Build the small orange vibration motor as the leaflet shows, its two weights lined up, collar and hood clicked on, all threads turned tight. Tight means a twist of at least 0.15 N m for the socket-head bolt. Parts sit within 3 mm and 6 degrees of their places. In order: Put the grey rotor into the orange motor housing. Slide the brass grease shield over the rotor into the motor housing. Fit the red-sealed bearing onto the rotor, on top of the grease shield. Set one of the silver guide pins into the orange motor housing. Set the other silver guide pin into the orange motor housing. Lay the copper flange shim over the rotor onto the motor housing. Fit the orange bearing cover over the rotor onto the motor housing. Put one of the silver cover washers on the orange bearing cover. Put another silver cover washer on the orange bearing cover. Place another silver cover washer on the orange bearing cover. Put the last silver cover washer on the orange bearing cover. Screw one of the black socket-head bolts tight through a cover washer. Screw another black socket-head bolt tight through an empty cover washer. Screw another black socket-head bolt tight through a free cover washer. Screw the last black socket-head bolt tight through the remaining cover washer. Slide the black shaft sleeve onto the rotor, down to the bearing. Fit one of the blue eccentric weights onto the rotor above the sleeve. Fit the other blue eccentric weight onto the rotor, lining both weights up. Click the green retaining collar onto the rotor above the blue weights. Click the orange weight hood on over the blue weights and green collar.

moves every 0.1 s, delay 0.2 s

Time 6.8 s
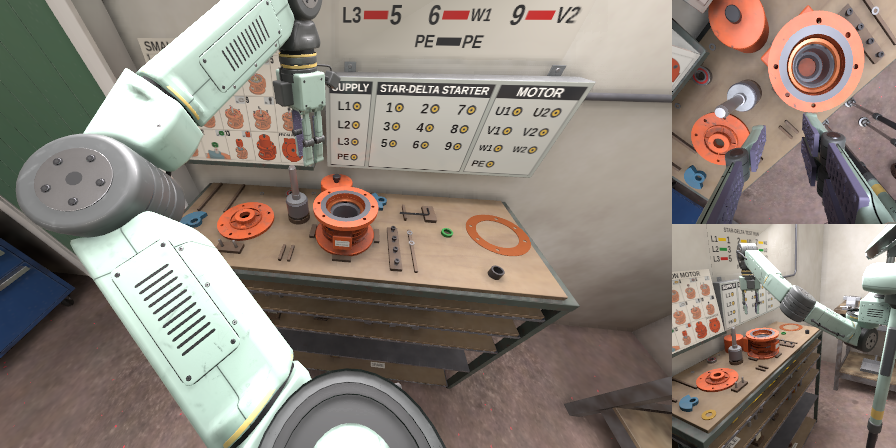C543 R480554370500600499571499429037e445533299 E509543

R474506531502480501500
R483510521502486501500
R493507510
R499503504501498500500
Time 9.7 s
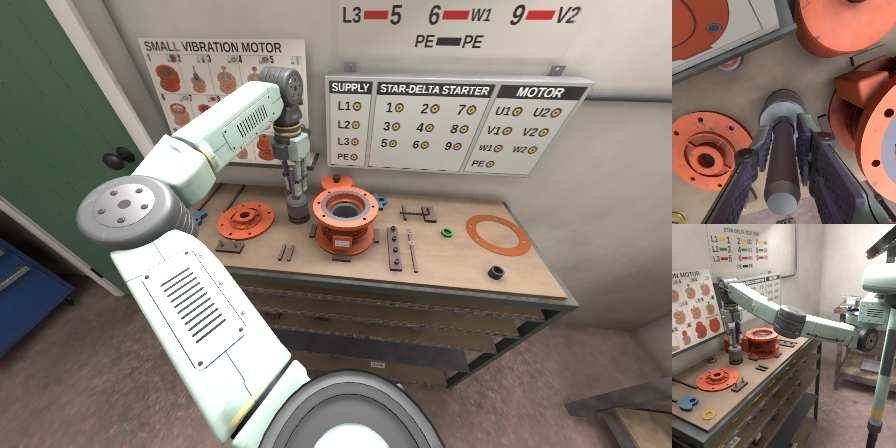C543 R470588385499600500590501456020e440549303 E509543

hold
hold
hold
hold
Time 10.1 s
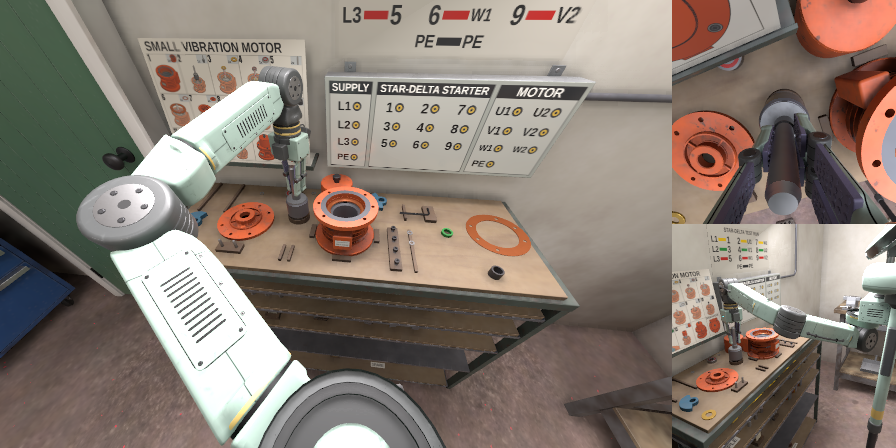C543 R470588385499600500590501456019e440549303 E509543

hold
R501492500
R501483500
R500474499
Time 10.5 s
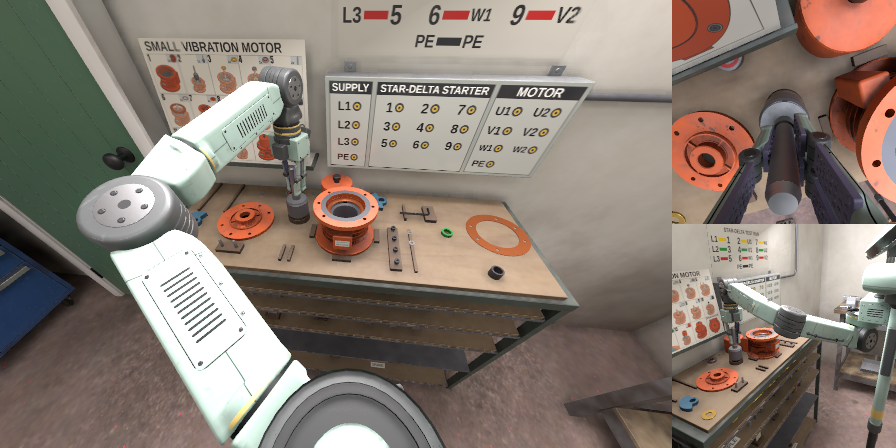C543 R470588385499600500590501456019e440548303 E509543

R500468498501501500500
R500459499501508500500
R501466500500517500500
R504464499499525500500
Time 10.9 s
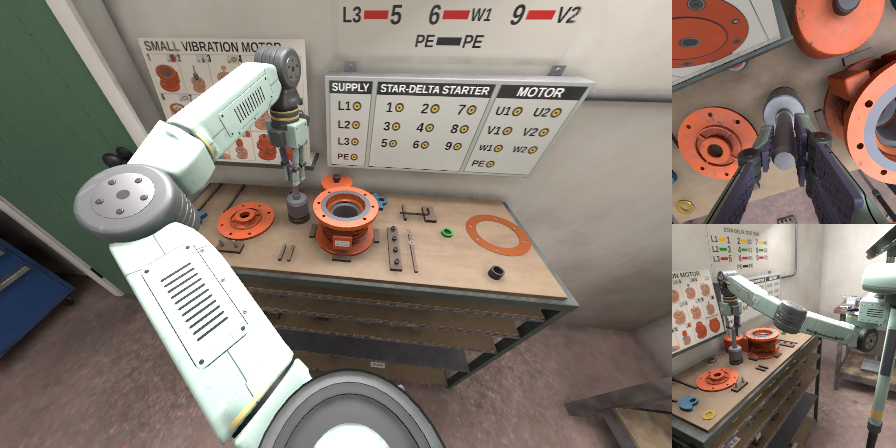C543 R470575385500600501587501451021e443543304 E509543

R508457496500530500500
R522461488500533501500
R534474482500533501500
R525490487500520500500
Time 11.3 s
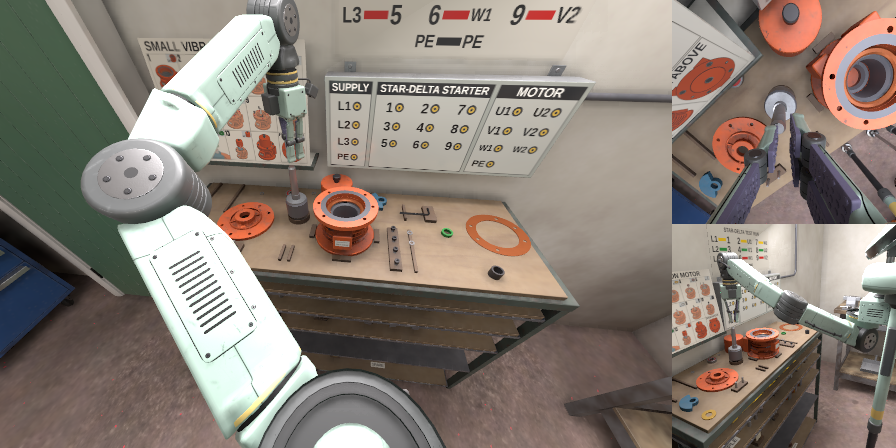C543 R475558383500600501559501419003e449536305 E509543

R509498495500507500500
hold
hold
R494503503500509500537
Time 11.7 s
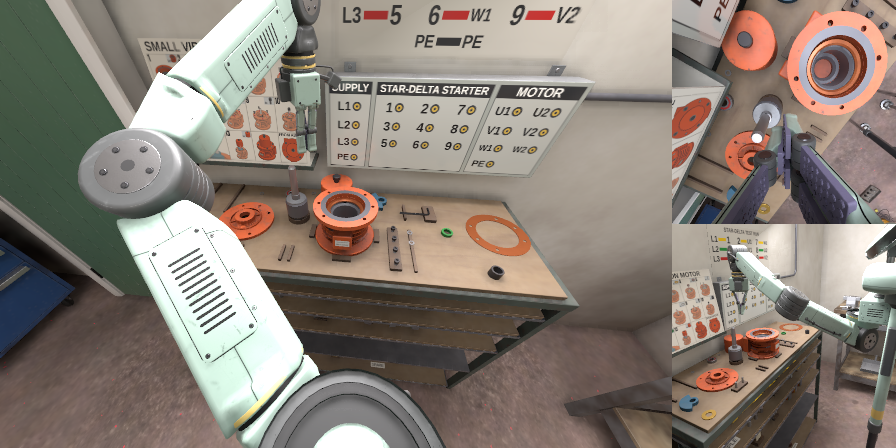C543 R482556379499600501543501410000e450535305 E509543

R486507507500519500500
R478512511499527500500
R475515512499532500500
R480517509499526500500
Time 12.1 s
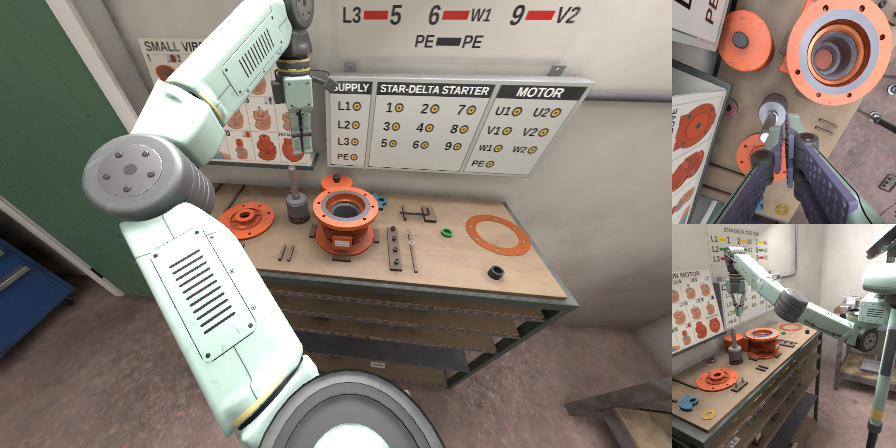C543 R476558382500600501519501402010e449538306 E509543

R487516506500517500500
R494510503500508500500
hold
hold
